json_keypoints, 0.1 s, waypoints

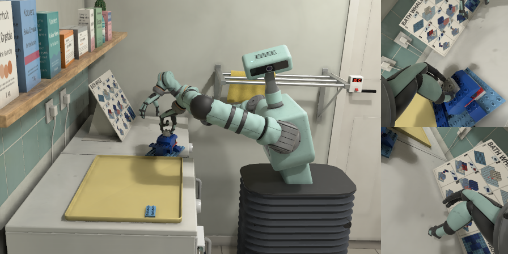R 640 -414 926, -1 0 -100, 86 51 -1, 64, tips 13 1 104, 18 78 105, 3 78 105. L 544 -110 943, 0 0 -100, -95 31 0, 15, tips 14 -20 104, 13 -59 105, 5 -37 52. Base. Camera 497 1696 1527, -3 -95 -30, -100 2 4
{"right": {"points": [640.5, -414.4, 1046.0, 603.4, -435.8, 926.3, 675.8, -392.8, 925.8], "thumb": [13.0, 0.8, 104.1], "index": [18.1, 77.5, 105.5], "middle": [3.3, 77.6, 105.2]}, "left": {"points": [543.5, -109.6, 1062.9, 527.1, -104.4, 942.8, 560.7, -115.5, 942.9], "thumb": [13.6, -20.1, 104.1], "index": [13.0, -58.8, 104.9], "middle": [5.4, -37.5, 52.5]}, "base": [0.0, 0.0, 0.000]}

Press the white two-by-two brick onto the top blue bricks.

{"right": {"points": [640.3, -413.7, 1045.8, 603.2, -435.2, 926.1, 675.7, -392.2, 925.6], "thumb": [12.3, 0.3, 103.9], "middle": [3.3, 77.5, 105.1]}, "left": {"points": [543.4, -109.5, 1063.4, 533.9, -106.7, 943.4, 553.6, -113.0, 943.5], "thumb": [14.7, -34.9, 100.2], "index": [14.8, -43.9, 101.0], "middle": [5.4, -37.5, 52.9]}, "base": [0.0, -0.3, 0.000]}
